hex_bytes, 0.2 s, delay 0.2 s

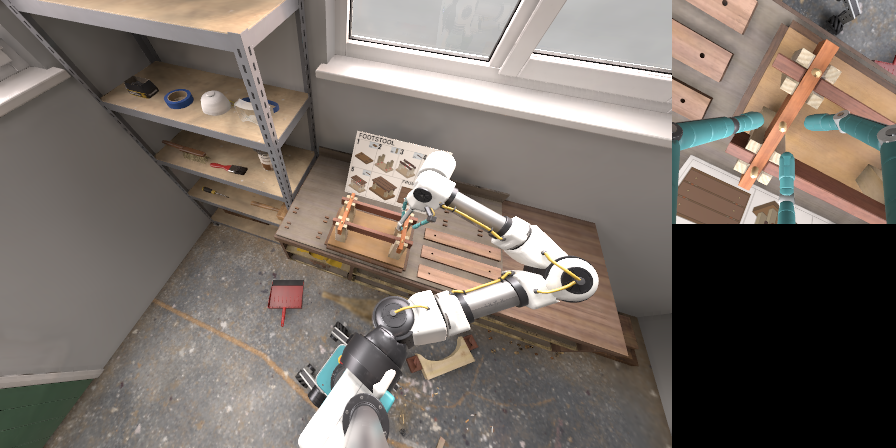R 271 739 422, 0 100 0, -94 0 33, 42, tips 0 -29 199, 22 16 200, -21 16 200. Base. Head -50 60. Camera 950, 0 87 50, 100 0 0

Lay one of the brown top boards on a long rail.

7FD8027F1800800800C45800800800800800800800800800800800800800800
